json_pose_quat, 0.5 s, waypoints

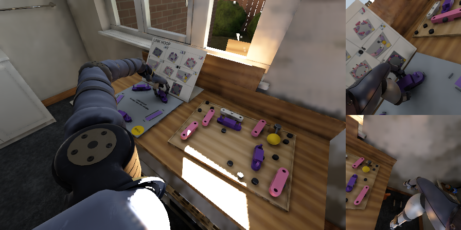R 500 -97 1061, 0 0 -100, 100 0 0, 96, tips 15 -12 123, 21 106 124, 4 106 125, -13 107 122, -28 104 102. L 452 715 769, 0 0 -100, -98 17 0, 39, tips 14 -20 125, 24 -74 126, 6 -75 125, -10 -43 56, -22 -42 51. Head 56 43. Camera 97 69 1282, 41 60 -69, 83 -56 0
{"right": {"position": [0.500, -0.097, 1.061], "rotation": [0.000, -0.707, -0.707, 0.001], "gripper": 0.096, "thumb": [0.015, -0.012, 0.123], "index": [0.021, 0.106, 0.124], "middle": [0.004, 0.106, 0.125], "ring": [-0.013, 0.107, 0.122], "little": [-0.028, 0.104, 0.102]}, "left": {"position": [0.452, 0.715, 0.769], "rotation": [0.000, -0.643, 0.766, 0.000], "gripper": 0.039, "thumb": [0.014, -0.020, 0.125], "index": [0.024, -0.074, 0.126], "middle": [0.006, -0.075, 0.125], "ring": [-0.010, -0.043, 0.056], "little": [-0.022, -0.042, 0.051]}, "head": [0.974, 0.754]}

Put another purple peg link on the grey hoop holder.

{"left": {"position": [0.476, 0.657, 0.814], "rotation": [0.001, -0.657, 0.754, 0.000], "gripper": 0.062, "thumb": [0.015, -0.008, 0.125], "index": [0.024, -0.086, 0.126], "middle": [0.006, -0.085, 0.126], "ring": [-0.010, -0.041, 0.062], "little": [-0.021, -0.038, 0.057]}, "head": [0.971, 0.755]}
